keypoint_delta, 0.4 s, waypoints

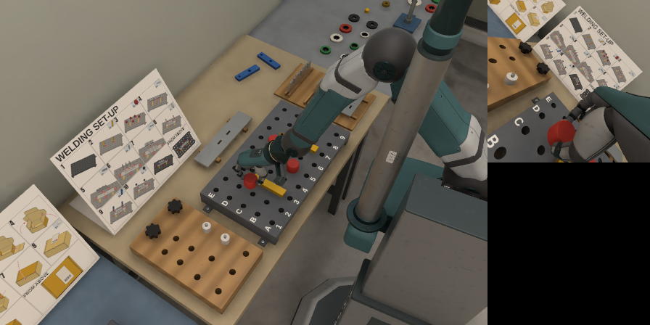R 20 1094 758, -1 100 0, -91 -1 41, 20, tips 15 22 124, 16 71 125, 6 45 63. Base. Camera 2050, 0 80 60, 100 0 0

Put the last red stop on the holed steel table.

R508528502485500508513500496t502525493i502475492m500500500 B500500500
